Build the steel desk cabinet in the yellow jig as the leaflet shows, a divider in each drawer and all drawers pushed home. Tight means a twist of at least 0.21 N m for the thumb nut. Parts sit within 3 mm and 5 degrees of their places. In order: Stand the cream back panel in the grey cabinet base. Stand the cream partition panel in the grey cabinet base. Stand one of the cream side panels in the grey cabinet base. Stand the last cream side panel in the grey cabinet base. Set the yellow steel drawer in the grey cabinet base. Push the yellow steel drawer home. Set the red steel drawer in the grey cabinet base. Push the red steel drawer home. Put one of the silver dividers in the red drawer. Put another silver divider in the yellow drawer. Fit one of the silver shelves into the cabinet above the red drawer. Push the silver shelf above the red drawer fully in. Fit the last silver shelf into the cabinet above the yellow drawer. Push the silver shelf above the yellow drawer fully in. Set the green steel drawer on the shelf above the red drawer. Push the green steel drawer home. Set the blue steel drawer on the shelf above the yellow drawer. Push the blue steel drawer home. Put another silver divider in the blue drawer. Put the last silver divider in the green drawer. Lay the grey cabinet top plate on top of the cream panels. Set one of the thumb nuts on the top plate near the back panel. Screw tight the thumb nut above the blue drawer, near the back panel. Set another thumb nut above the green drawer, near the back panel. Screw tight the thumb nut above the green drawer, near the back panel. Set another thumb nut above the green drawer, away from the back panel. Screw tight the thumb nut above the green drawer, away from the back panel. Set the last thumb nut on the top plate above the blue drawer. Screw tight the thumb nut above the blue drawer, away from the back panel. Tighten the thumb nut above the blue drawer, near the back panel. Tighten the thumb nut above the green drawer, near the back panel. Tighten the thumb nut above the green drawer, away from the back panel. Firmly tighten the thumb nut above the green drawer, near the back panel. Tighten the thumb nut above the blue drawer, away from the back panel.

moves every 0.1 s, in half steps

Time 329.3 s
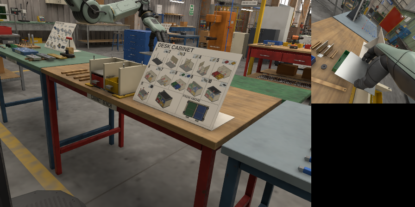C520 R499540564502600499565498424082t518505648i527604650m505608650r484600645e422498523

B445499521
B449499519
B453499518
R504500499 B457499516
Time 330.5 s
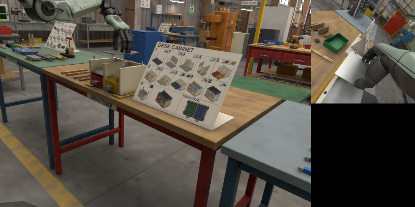C520 R457540554502600499573498431082t518505648i527604650m505608650r484600645e381498504

hold
hold
hold
hold
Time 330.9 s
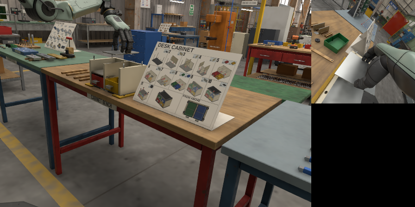C520 R456540554502600499573498432082t518505648i527604650m505608650r484600645e381498504

hold
hold
R486522503500498500500
R474544503
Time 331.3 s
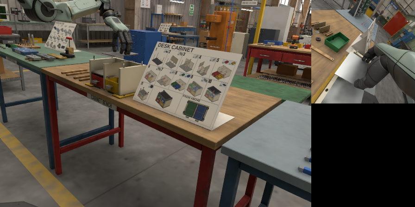C520 R454544555502600499573498432082t518505648i527604650m505608650r484600645e380499503

R480550500498498502500
R492542502
R498530500500500500500
R502518500
